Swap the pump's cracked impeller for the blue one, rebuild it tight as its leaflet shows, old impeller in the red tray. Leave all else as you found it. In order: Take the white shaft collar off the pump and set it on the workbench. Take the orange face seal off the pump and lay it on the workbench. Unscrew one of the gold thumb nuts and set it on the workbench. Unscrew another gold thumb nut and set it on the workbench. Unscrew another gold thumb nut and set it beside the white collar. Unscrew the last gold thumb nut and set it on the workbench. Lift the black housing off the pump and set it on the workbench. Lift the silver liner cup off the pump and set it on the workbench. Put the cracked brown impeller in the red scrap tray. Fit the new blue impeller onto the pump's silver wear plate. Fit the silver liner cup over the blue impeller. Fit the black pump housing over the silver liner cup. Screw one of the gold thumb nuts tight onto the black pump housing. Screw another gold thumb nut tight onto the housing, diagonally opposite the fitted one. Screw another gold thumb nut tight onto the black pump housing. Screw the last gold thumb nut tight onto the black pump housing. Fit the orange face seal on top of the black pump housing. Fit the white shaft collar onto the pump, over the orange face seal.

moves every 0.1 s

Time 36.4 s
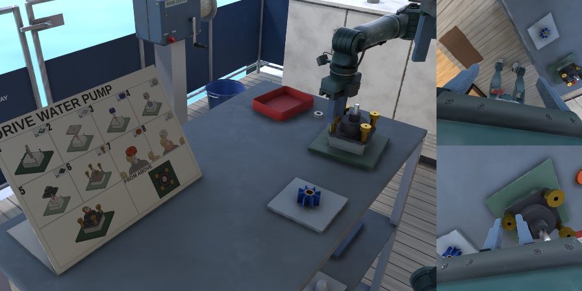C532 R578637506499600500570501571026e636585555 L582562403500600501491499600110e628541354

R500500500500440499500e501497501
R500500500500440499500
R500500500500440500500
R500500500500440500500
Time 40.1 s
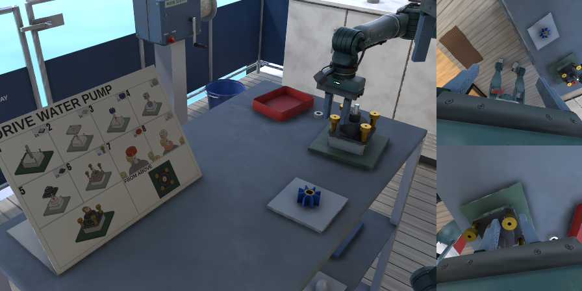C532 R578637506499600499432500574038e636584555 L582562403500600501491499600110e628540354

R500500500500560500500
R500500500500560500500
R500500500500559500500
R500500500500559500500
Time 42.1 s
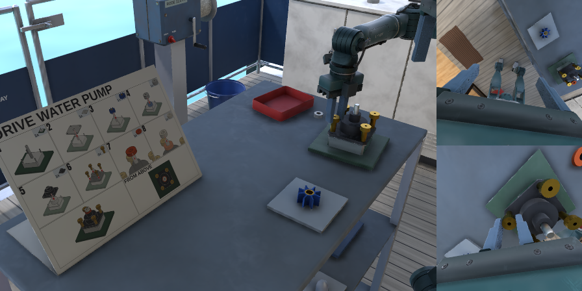C532 R578637506499600500584501554026e636585555 L582562403500600501491499600110e628541354

R500500500500440500500
R500500500500441499500e499495500
R500500500500440499500
R500500500500440500500
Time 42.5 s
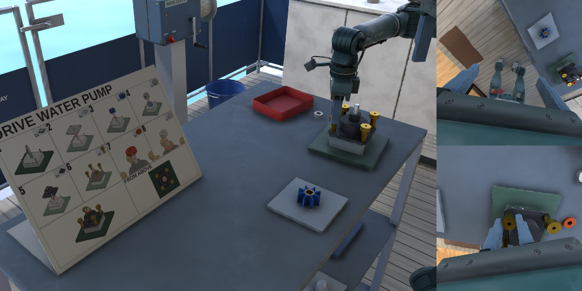C532 R578637506499600499510501600026e636584555 L582562403500600500491500600110e628541354

R501500500500441500500
R500500500500441500500
R500500500500440500500
R500500500500440500500
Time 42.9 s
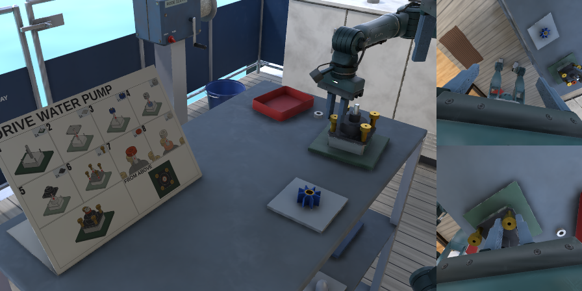C532 R578637506499600499429500570026e636584556 L582561403500600501491499600110e628541354

R500500500500440500500
R500500500500440500500e500498500
R500500500501441500500
R500500500500441500500
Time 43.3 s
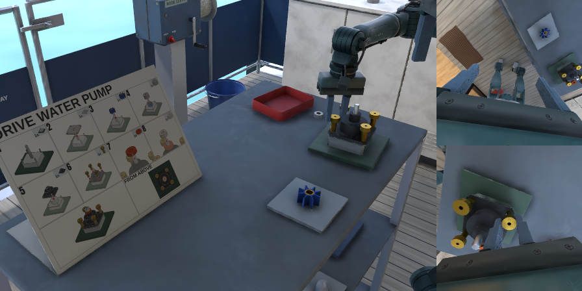C532 R578637506499600499401499489026e636584556 L582562403500600501491499600110e628540354

R500500500500440500500
R500500500500439500500
R500500500500440500500e498496499
R500500500500441500500
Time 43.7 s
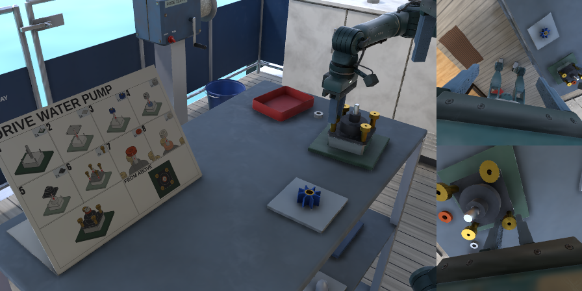C532 R578637506499600499447499415026e636583556 L582562403500600500491500600110e628541354

R500500500500440500500
R500500500500440500500
R500500500500444500500
R500500500501465500500
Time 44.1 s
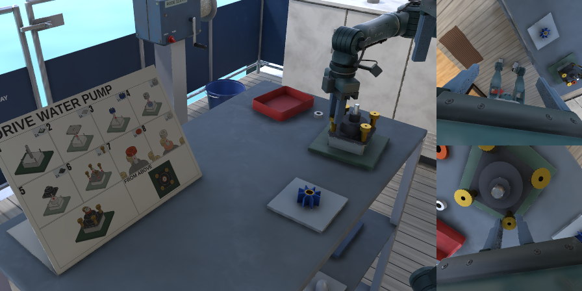C532 R578637506499600499527499404026e636583556 L582561403500600500491500600110e628541354

R500500500500488500500
R500500500500498500500
hold
R500500500500504500512
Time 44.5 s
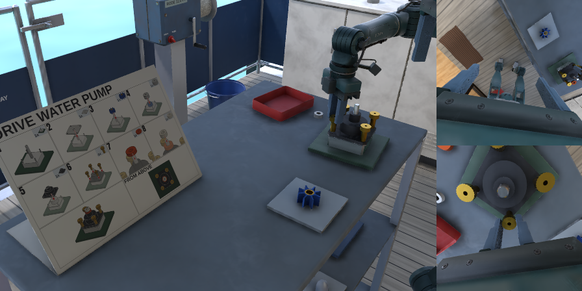C532 R578637506499600499531499405026e636583556 L582562403500600500491500600110e628541354

R500500500500525500500
R500500500500547500500
R500500500500558500500e500498500
R500500500500560500500
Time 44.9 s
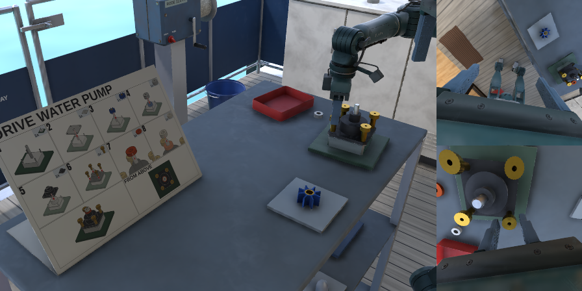C532 R578636506499600499463499407038e636583556 L582561403500600501491499600110e628541354

R500500500500560500500
R500501500500559500500
R500500500500560500500
R500500500500560500500e501498501
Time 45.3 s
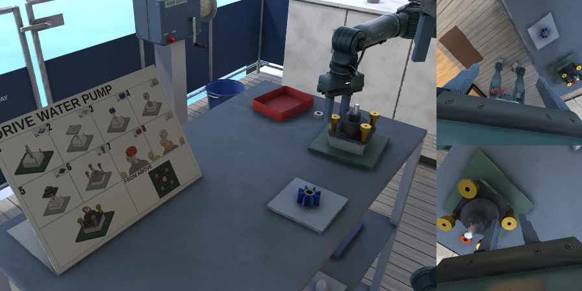C532 R578637506499600499404499471038e636584555 L582562403500600501491499600110e628541354

R500500500500559500500
R500499500500559500500
R500500500500560500500
R500500500500560500500
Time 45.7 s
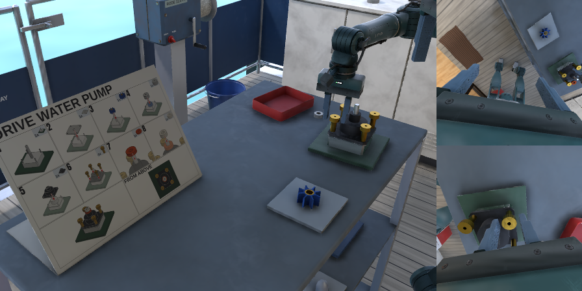C532 R578637506499600499418500557038e636584555 L582562403500600500491500600110e628540354

R500500500500560500500
R500500500500559500500e501498501
R500500500501559500500
R500500500501560500500
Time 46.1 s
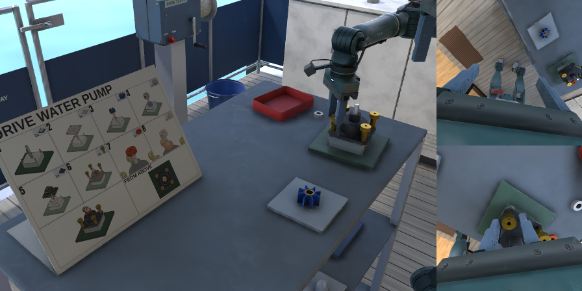C532 R578636506500600500493500600038e636584555 L582562403500600500491499600110e628540354

R500500500500560501500
R500500500500559501500
R500500500500559500500
R500500499500560500500e498498499
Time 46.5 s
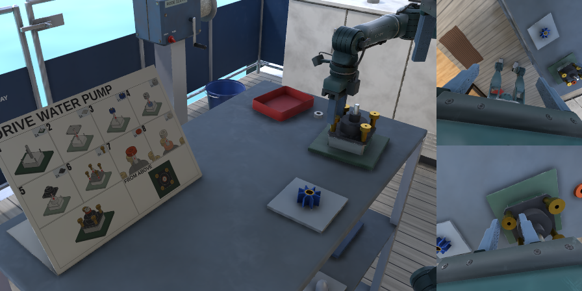C532 R578636506499600500573501568038e636585555 L582562403500600501491499600110e628540354

R500500500500560500500
R500500500500560500500
R500500500500559500500
R500500500500555500478
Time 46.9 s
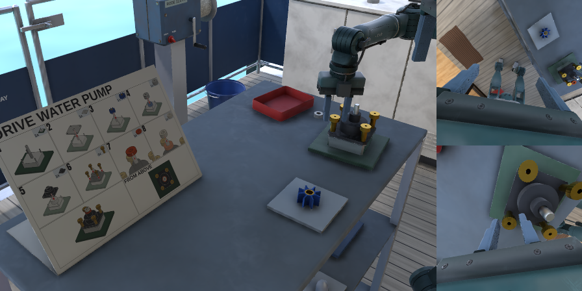C532 R578636506499600500599501486038e636585555 L582561403500600500491500600110e628541354

R500500500500535500500
R500500500500513500500
hold
R500500500500496500500
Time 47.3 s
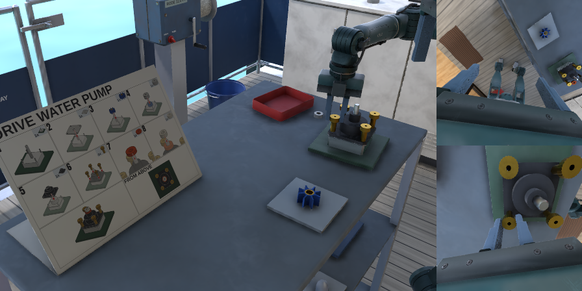C532 R578637506500600499594500466026e636585555 L582562403500600500491500600110e628541354

R500500500500475500500
R500500500500454500500e500497500
R500500500500444500500
R500500500500442500500
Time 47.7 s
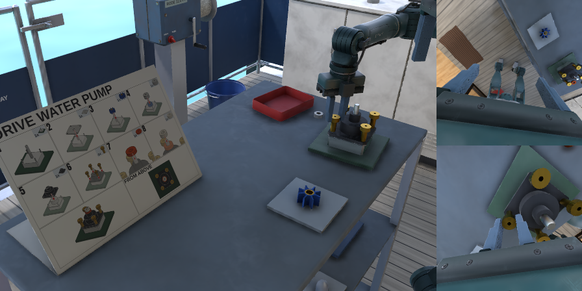C532 R578637506499600500595501532026e636584555 L582562403500600501491499600110e628540354

R500500500500442500500
R500500500500442500500
R500500500500442500500
R500500500500442500500e501497501
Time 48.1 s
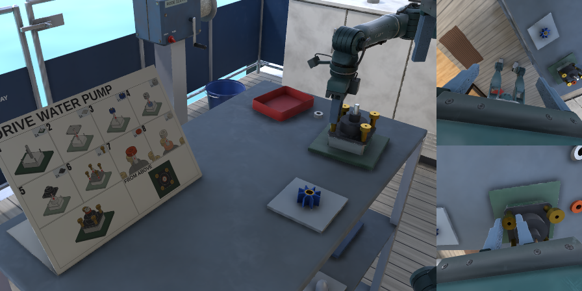C532 R578636506499600499536501593026e636585555 L582562403500600501491499600110e628541354

R500500500500443499500
R500500500500443499500
R500500500500442500500
R500500500500442500500
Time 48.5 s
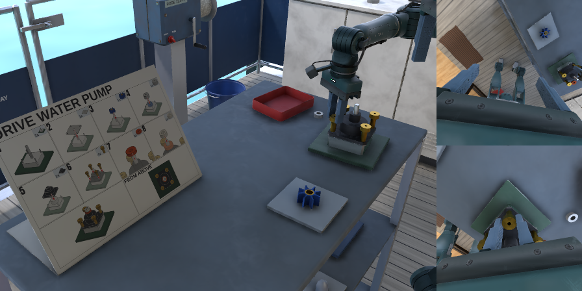C532 R578636506499600499453500588026e636584555 L582562403500600500491500600110e628540354

R500500500500443500500
R500500500500442500500e501497501
R500500500500442500500
R500500500500442500500
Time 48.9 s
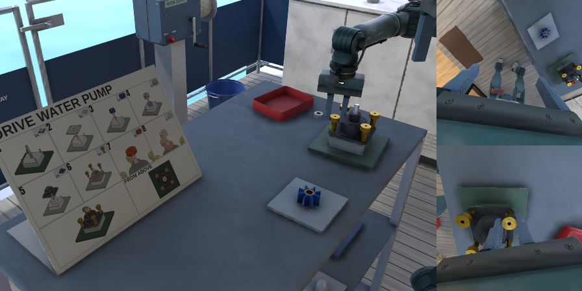C532 R578636506499600499402499521026e636583556 L582562403500600501491499600110e628540354

R500500500500442500500
R500500500500442500500
R500499500500443500500
R500499500500442500500
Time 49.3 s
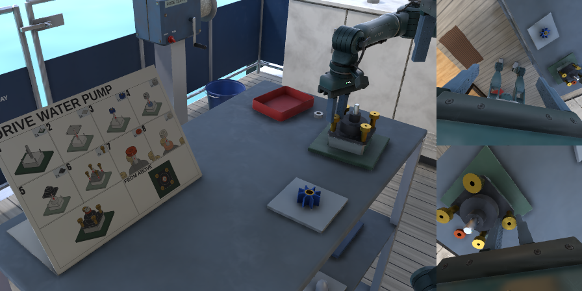C532 R578636506499600499420499440026e636584556 L582562403500600500491500600110e628540354

R500498500500442500500e498496499
R500498500501442500500
R500498500500442500500
R500498500500446500500
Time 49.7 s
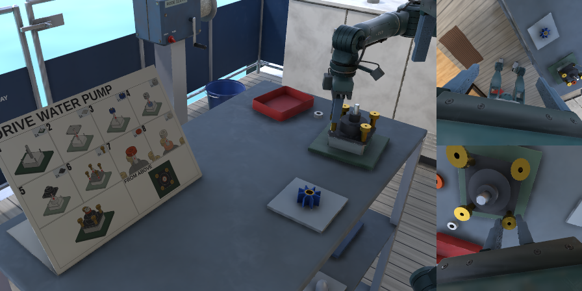C532 R578636506499600499494499400026e636583556 L582562403500600501491499600110e628541354

R500499500500467500500
R500500500500488500500
R500500500
hold
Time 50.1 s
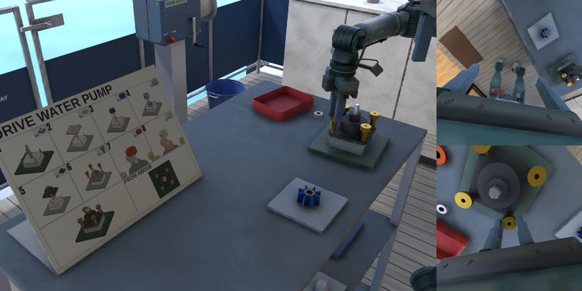C532 R578636506499600499514499401026e636583556 L582562403500600500491500600110e628541354

R500498500500501500500
R500488501500506500500
R498479504500515500500
R493481513500531500500
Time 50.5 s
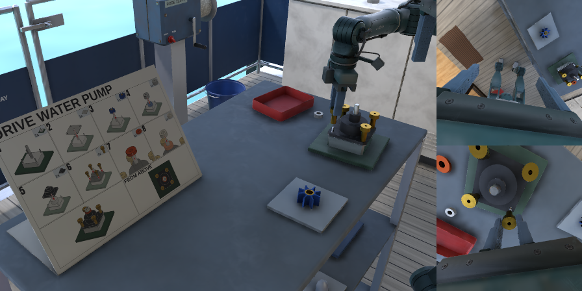C532 R577630508499600499498499400026e636582556 L582562403500600501491499600110e628541354

R489488521500545500500
R487495526500551500500e502495502
R486498528500553500500
R486500528500553500500
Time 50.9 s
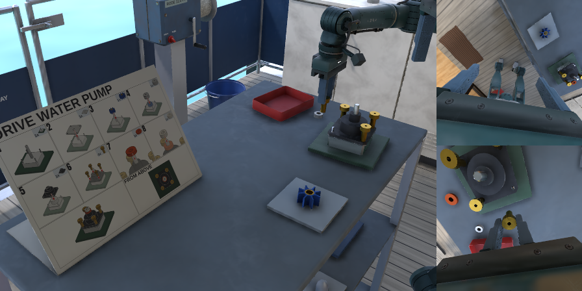C532 R572628519499600499429499430026e637580557 L582562403500600501491499600110e628541354

R487502527501553500500
R487504527501553500500
R487507527501553500500
R487510526500553501500
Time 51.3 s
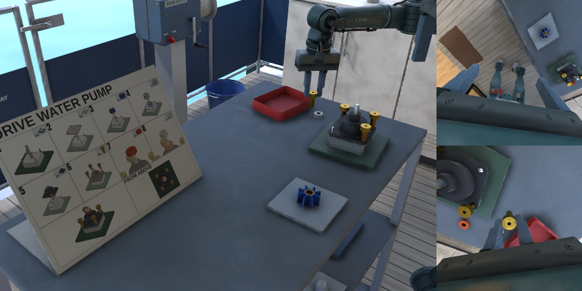C532 R566630531500600499400500503026e637581556 L582562403500600501491499600110e628541354

R487513524500553501500
R489517522501553501500e497502498
R491521518501552500500
R493525514501553501500
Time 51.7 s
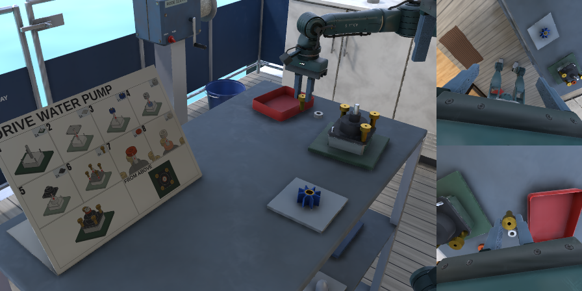C532 R561638540500600500432500574026e636583555 L582562403500600501491499600110e628541354

R496527509501550501500
R498524504500538500500
R500519502500524500500
R500511500500512501500
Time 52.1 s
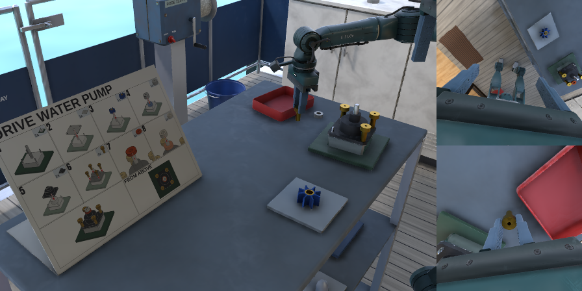C532 R561648542500600500476500597026e635587554 L582562403500600501491499600110e628541354

hold
hold
hold
R500500500500500499500
R500502501500500498500
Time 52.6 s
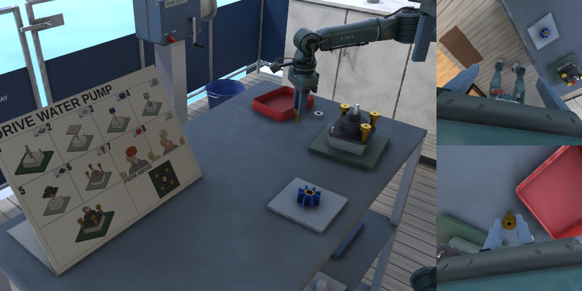C532 R560649542500600500477500597026e635587554 L582562403500600500491500600110e628541354

R500504500
R500506500
R500506500
R500505500
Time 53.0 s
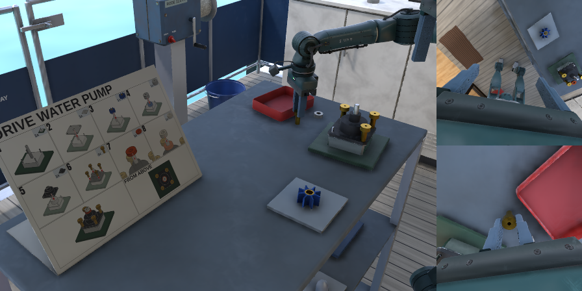C532 R560651542501600500477501597026e634588554 L582562403500600500491500600110e628541354

R500505500
R500505500
R500500500
hold
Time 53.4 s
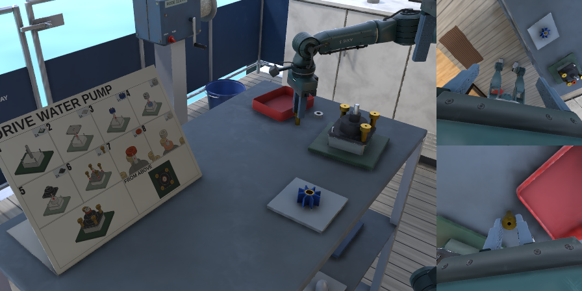C532 R560652542501600500477501597026e634588553 L582562403500600500491500600110e628541354

hold
hold
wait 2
R500500500500500500512
hold
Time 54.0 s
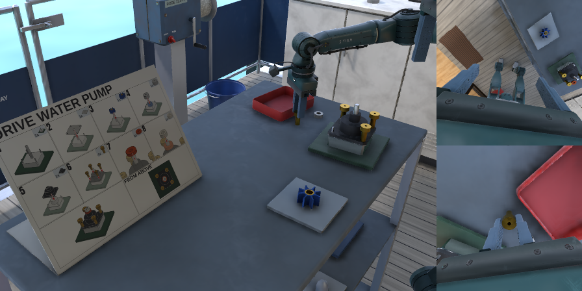C532 R560652542501600500477501597028e634588553 L582562403500600501491499600110e628541354

hold
hold
hold
hold
R500488500500505500500
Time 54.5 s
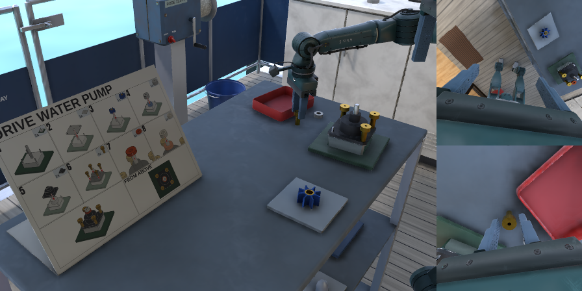C532 R560651542501600500478501598038e634588553 L582562403500600500491500600110e628541354

R501474499500511500500
R504460493500523500500
R509453487500534500500
R517454477501538500500
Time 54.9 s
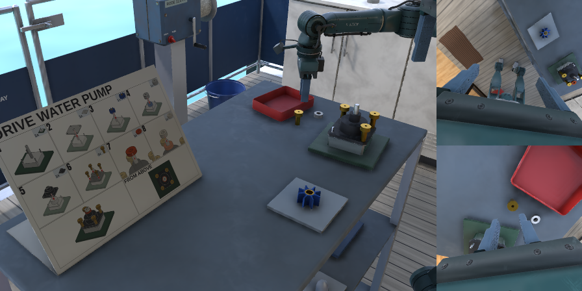C532 R563633538500600499517501599038e636583555 L582562403500600500491500600110e628541354

R525462467501539500500
R530472460500539500500
R533481456500539500500
R535489453500539500500
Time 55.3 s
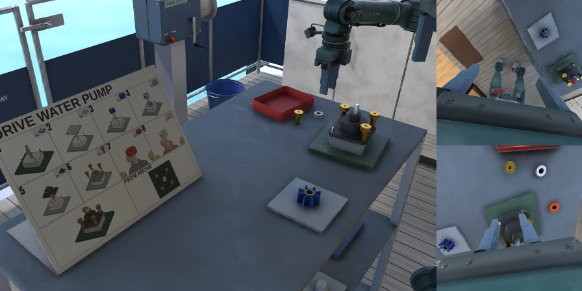C532 R577622520499600500568500573038e640580558 L582562403500600500491500600110e628541354

R536495452499539500500
R537501452499540499500e499498500
R535506454499540499500e495498497
R529513461499539500500
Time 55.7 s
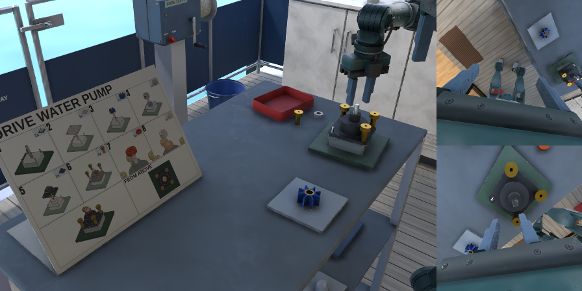C532 R592623501499600500597501522038e640580558 L582562403500600500491500600110e628540354

R521519472499537500500
R512521484499524499500
R504517494500510499500
R500510499500503499500
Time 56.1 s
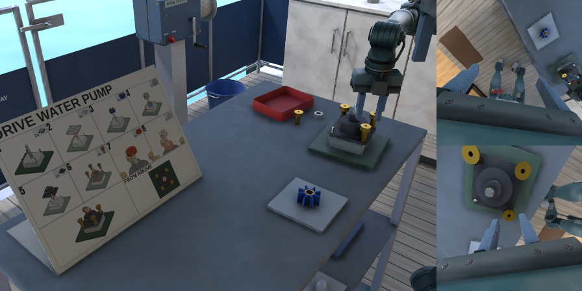C532 R596630495499600500600501492038e639582557 L582562403500600500491500600110e628540354

R500504500
hold
hold
R500508501
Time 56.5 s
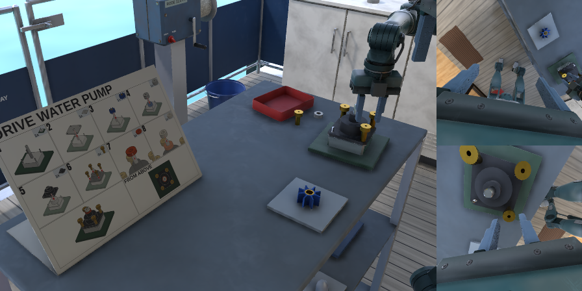C532 R596631495500600499600500492038e638582557 L582562403500600501491499600110e628540354

R500516501500500501500
R500516501
R500511501
R500506500
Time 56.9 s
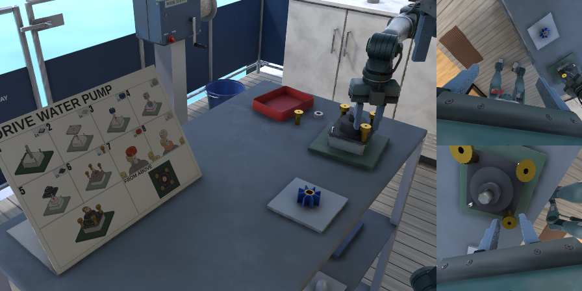C532 R596637495499600499600501492038e639584558 L582562403500600501491499600110e628540354

hold
hold
R500500500500500500462
hold
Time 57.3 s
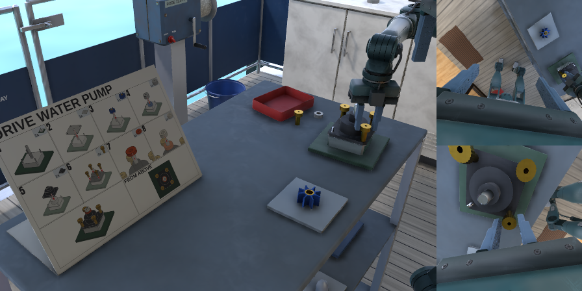C532 R596637495499600499600501492028e639585558 L582562403500600501491499600110e628540354

hold
hold
hold
hold
R500500500500476500500
